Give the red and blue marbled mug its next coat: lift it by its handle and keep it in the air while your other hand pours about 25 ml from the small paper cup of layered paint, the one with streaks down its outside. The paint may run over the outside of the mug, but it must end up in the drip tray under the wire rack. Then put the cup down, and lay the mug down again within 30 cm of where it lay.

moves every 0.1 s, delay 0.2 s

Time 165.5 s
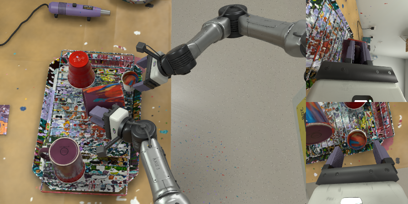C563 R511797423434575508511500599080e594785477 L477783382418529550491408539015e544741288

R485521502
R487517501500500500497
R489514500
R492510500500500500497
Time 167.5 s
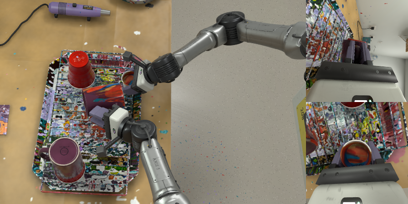C563 R502810424434574508511500599055e593789473 L477783382418529550491408539015e544741288

R500500500
hold
hold
R499500500500500500497
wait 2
R500500500
hold
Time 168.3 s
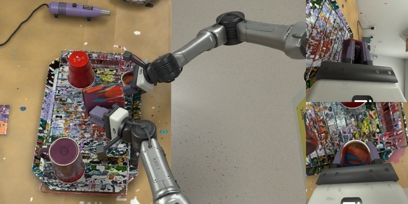C563 R502810424434575508511500599051e593789473 L477783382418529550491408539015e544741288

R500499500
R500496501500501500497
R499491501
R499484500
R499477500500501500500
R500469500500502500500
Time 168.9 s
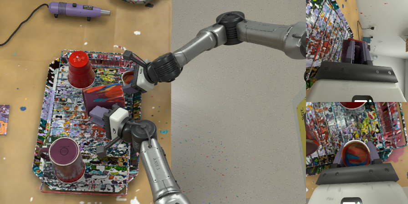C563 R502809424434575508512500599051e593789473 L477784382418529550491408539015e544741288

R500463501500503500500
R499457501500503500500
R499455500500504500500
R497456497500504500500
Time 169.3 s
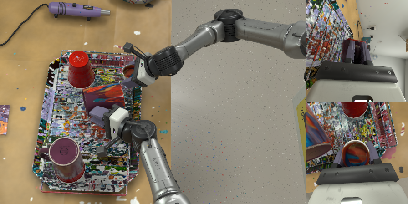C563 R502797424434574510514500599050e589785473 L477783382418529550491408539015e544741288

R495460493500505500500e476478494
R490467486500505500500e472471493
R485474480500505500500e470468490
R480483472500505500500e468467483
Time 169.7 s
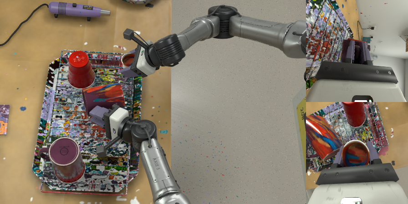C563 R501779423435574514520500598049e580778472 L477784382418529550491408539015e544741288

R478490466500506500500e467466478
R476494463500506500500e468465474
R476496464500506500500e471466472
R479496469500505500500e476470473
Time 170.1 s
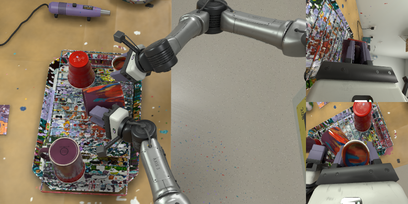C563 R493771413436575519528500596049e567765466 L477783382418529550491408539015e544741288

R483497476500504500500e483478478
R488498483e489488483
R492498489500501501500
R497499495
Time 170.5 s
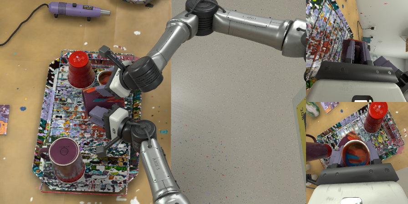C563 R484770400438575524536499593049e557753455 L477783382418529550491408539015e544742288

R499499498
hold
hold
R500500500498500497500
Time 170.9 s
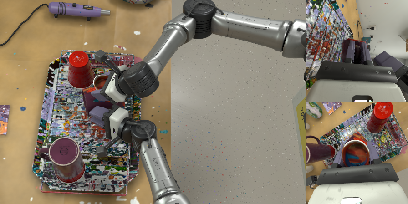C563 R482770397437574525536500593049e555751452 L477783382418529550491408539015e544741288

R502500499495500494500
R503500498492500490500
R504500497490500487500
R504500496489500486500
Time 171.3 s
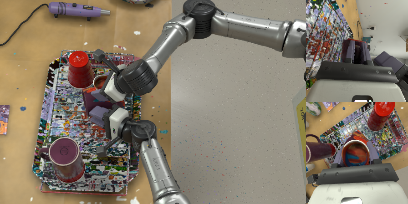C563 R482770397442579521537502593049e555751451 L477783382418529550491408539015e544741288

R504500496489500485500
R504500497489500485500
R503500497488500485500
R503501497488500485500
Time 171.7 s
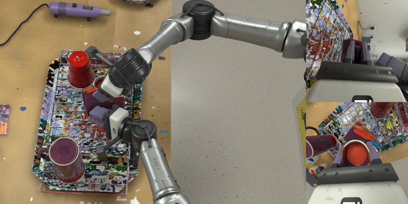C563 R484770395459591507538510592049e554752450 L477783382418529550491408539015e544742288

R503501498488500484500
R503500498489500485500
R502500498490500487500
R501500499492500490500
